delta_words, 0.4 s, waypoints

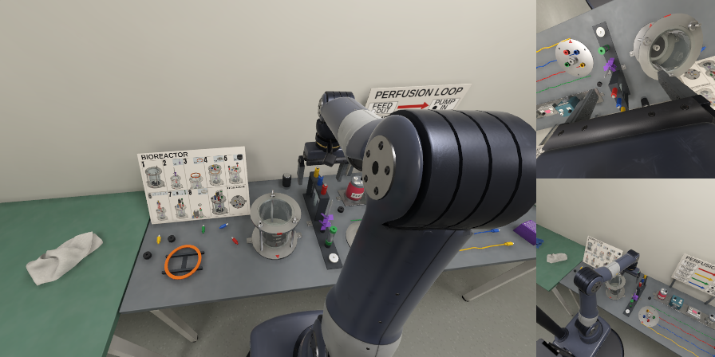R 156 438 460, 0 100 0, -99 0 -11, 110. Base. Head -7 44. Camera 763, 0 69 72, 100 0 0

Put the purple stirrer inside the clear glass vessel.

R right 21 down 22 away 8 close 39 B500500500
